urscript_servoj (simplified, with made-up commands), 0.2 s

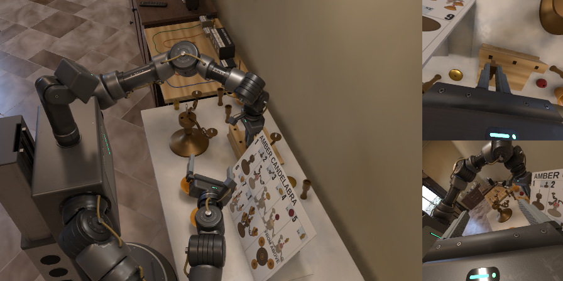R joints 46 47 -18 139 -49 4 -60, 426 -106 336, 25 97 -7, 87 -26 -42, 110. L joints 109 4 -123 60 -74 34 146, 633 138 140, -5 0 -100, -2 100 0, 14. Torso joints 646. Base. Camera 251 -832 1215, 16 67 -72, 97 -24 -1
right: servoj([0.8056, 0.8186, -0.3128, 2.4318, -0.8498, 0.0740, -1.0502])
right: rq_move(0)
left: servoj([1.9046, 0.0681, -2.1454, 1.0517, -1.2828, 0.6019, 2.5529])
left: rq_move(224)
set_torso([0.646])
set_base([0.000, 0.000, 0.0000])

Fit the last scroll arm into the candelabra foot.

right: servoj([0.8043, 0.8196, -0.3119, 2.4325, -0.8491, 0.0744, -1.0503])
left: servoj([1.9221, 0.0759, -2.1425, 1.0583, -1.2957, 0.6088, 2.5438])
left: rq_move(255)
set_base([0.000, 0.000, -0.0003])
